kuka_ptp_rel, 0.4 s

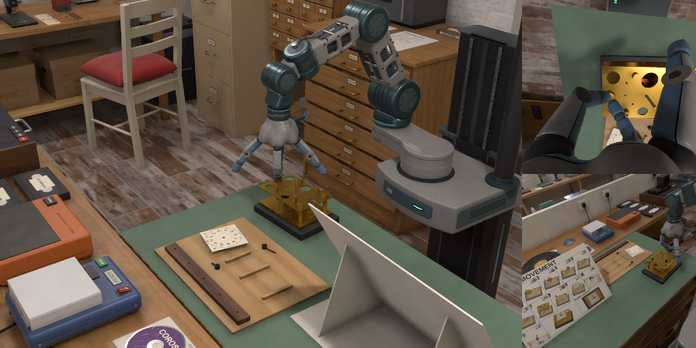R joints 96 -97 22 95 1 63 -52, 446 -158 925, 0 -1 -100, 61 79 0, 2, tips 0 -10 157, 116 0 145, 0 11 157, -113 0 147. Torso joints 544. Base. Camera 1292 1094 1725, -47 -75 -47, -84 54 -1

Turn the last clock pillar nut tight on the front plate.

PTP_REL {A1 1.76, A2 -1.32, A3 1.21, A4 -1.56, A5 -0.64, A6 0.45, A7 46.86}
GRIP(0.0)
SET_index({index_x -5.4, index_y 0.0, index_z 3.5})
SET_ring({ring_x 0.7, ring_y 0.0, ring_z 1.0})
SET_torso({t1 1.0})
